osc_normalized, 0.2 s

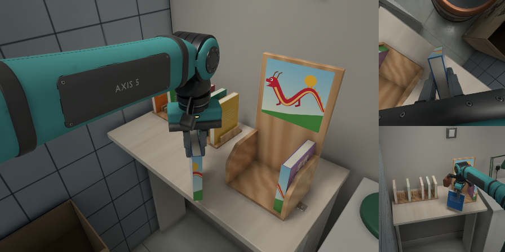R 424 -344 971, -1 2 -100, 9 100 2, 22. Base. Camera -32 -271 1350, 82 -11 -55, -18 -98 -6

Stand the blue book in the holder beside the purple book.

[-0.273, -0.184, -0.051, 0.001, 0.027, -0.461, 1.00, 0.000, 0.000, 0.000]
